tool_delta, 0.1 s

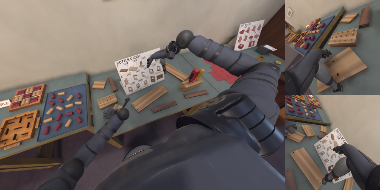R 88 404 476, 0 100 0, -87 0 50, 96, tips 15 -12 123, 21 106 124, 4 106 125, -13 107 122, -28 104 102. L -209 687 279, -3 99 10, 94 6 -33, 96, tips 15 17 120, 21 -111 122, 4 -111 122, -13 -112 119, -28 -109 99. Base. Head -31 56. Camera 721, 0 83 56, 100 0 0

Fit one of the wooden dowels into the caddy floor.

R500500500t500500500 L501499475500500500500t500501500i500500499m500500500r500500500
